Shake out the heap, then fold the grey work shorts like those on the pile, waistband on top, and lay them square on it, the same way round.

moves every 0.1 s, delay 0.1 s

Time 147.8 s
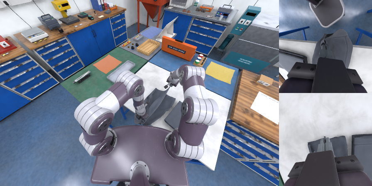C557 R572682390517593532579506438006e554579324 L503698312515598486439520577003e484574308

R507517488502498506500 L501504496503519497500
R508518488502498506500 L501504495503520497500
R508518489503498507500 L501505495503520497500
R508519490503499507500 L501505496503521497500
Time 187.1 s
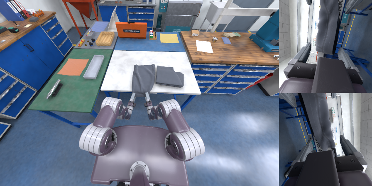C557 R512708383478483596499402482094e529652312 L482711384530483594501598518093e460655313

R500499507 L500499507501500500500
hold
hold
hold
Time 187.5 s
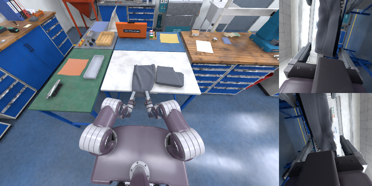C557 R512708387478482596499402481094e529653312 L482711387530481593501598519093e459656313

hold
R500499503501500500496 L500499500
R500498506501500500488 L500498500500500500496
R500496507 L500497501
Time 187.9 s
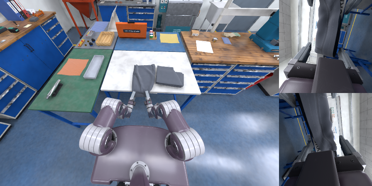C557 R512708388478481596499402481082e530653312 L482711388530481594501598519093e459656313

R500495505499500500488 L500497501500500500494
R500494503 L500496500499500500500
R500493500498500500492 L500495498498500500494
R500494495498500500500 L500495494498500500500
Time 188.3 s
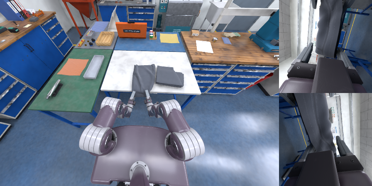C557 R512706390478483596499402483062e530650314 L482709388530483594501598517076e459653314

R500496491498500500492 L501494490498500500486
R500498489497500500500 L501493489497500500500
R500497489496500500488 L501493490496500500484
R500496491495500500500 L500492492495500500500
